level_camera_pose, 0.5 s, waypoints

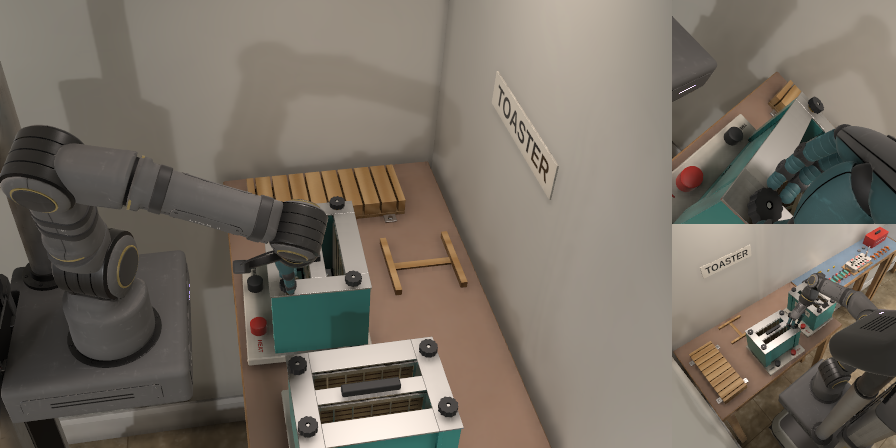R -69 835 840, 0 100 0, -12 0 99, 23, tips 10 21 104, 19 57 106, 4 56 105. Base. Camera 1009, 0 65 76, 100 0 0
R483709460500600500488500599023t500500500i500500500m500500500 B500500500

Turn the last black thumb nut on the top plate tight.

R482695460500600500546500589045t502490500i499512499m500511500
